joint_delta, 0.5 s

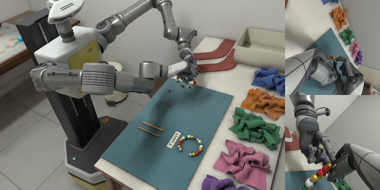R joints 108 35 -114 114 -1 -59 123, 649 132 121, 59 27 -76, 61 46 64, 1, tips 18 38 122, 19 63 123, 7 47 73, -11 43 65. L joints 92 82 -94 125 117 -17 115, 604 138 138, 1 -100 -7, -58 -6 81, 1, tips 17 -38 134, 17 -63 135, 7 -49 68, -11 -47 60. Torso joints 513. Camera 888 -717 786, -41 64 -65, 89 45 -11

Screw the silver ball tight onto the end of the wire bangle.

R493491509506519459513499t500505499i501495498m500500497r500501496 L500500499500499501500499t507485495i503517493m500500500r500500500
